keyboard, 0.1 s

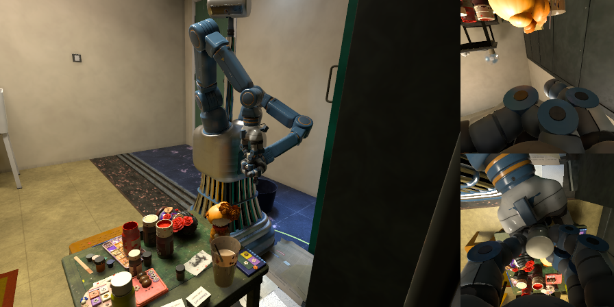R 93 280 929, 5 100 2, 55 -1 -83, 21, tips 0 -22 115, 15 22 117, -17 21 117. L 79 345 886, -45 4 -89, 89 -4 -45, 0, tips 0 20 119, 15 12 51, -16 14 76. Camera 1042, 1 29 96, 100 -4 0

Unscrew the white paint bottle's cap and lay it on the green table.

R> s1 k1 q12 x15 L> z6
